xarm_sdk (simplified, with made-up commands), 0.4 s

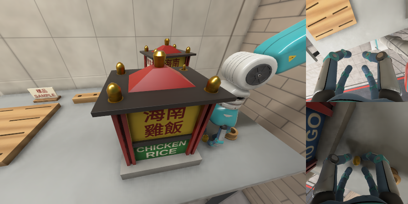R 350 -220 25, -3 10 -99, -21 -97 -9, 36, tips 0 -24 123, 24 0 124, 0 25 123, -25 0 123. L 265 399 317, -1 0 -100, 44 -90 0, 38, tips 0 26 123, 26 0 123, 0 -26 123, -26 0 123. Base. Head -8 35. Camera 164 -12 308, 81 -11 -57, -14 -99 0
right.set_servo_cartesian([349.8, -219.9, 25.4, -174.7, 2.6, -11.7])
right.set_gripper_position(241)
right.move_thumb(0.0, -24.4, 123.3)
right.move_index(24.0, 0.0, 123.6)
right.move_middle(0.0, 24.8, 123.4)
right.move_ring(-25.5, 0.0, 123.2)
left.set_servo_cartesian([265.5, 399.4, 316.7, -179.9, 0.6, 26.3])
left.set_gripper_position(256)
left.move_thumb(0.0, 25.6, 122.9)
left.move_index(26.3, 0.0, 123.1)
left.move_middle(0.0, -25.8, 122.9)
left.move_ring(-25.8, 0.0, 122.8)
base.move(0.0, 0.0, 0.0)
head.move(-8.0, 35.1)

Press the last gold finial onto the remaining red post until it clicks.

right.set_servo_cartesian([348.9, -218.0, 13.4, -174.6, 2.6, -11.7])
right.set_gripper_position(144)
right.move_thumb(0.0, -16.6, 120.4)
right.move_index(12.5, 0.0, 118.9)
right.move_middle(0.0, 13.2, 118.7)
right.move_ring(-14.4, 0.0, 118.7)
left.set_servo_cartesian([265.7, 399.2, 316.6, -179.9, 0.6, 26.3])
left.move_thumb(0.0, 25.8, 122.4)
left.move_index(26.0, 0.0, 122.6)
left.move_middle(0.0, -25.9, 122.5)
left.move_ring(-26.6, 0.0, 122.4)
head.move(-7.9, 35.1)
